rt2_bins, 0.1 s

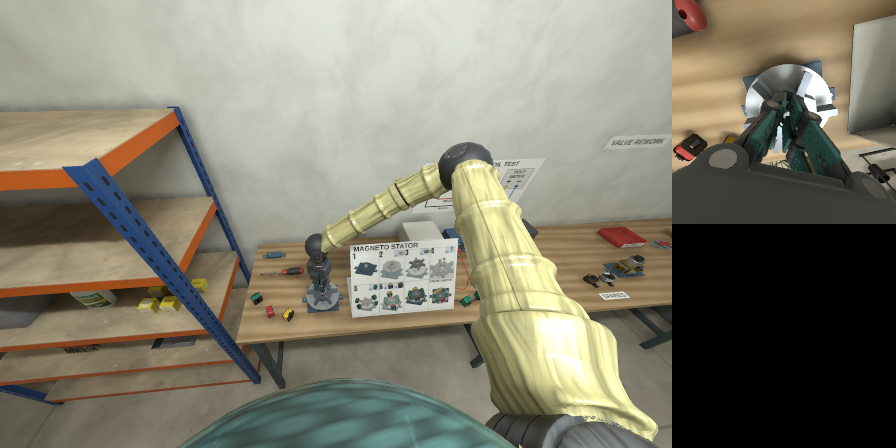R 657 -64 85, 0 -1 -100, -57 -82 0, 8. Base. Camera 133 -18 878, 73 -15 -66, -21 -98 0

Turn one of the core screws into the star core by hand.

0 129 129 128 128 128 88 255 128 128 128
